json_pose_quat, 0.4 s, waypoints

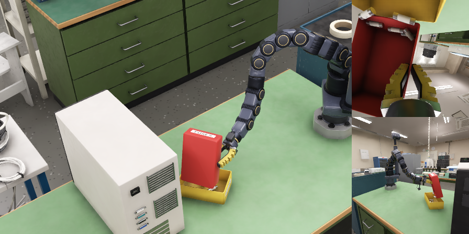R 403 411 167, 42 88 -25, -91 41 -9, 0. Camera 223 1690 1425, 18 -75 -63, -98 -17 -8
{"arm": {"position": [0.403, 0.411, 0.167], "rotation": [0.534, -0.452, 0.647, 0.304], "gripper": 0.000}}

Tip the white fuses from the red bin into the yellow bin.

{"arm": {"position": [0.400, 0.395, 0.162], "rotation": [0.564, -0.434, 0.591, 0.380]}}
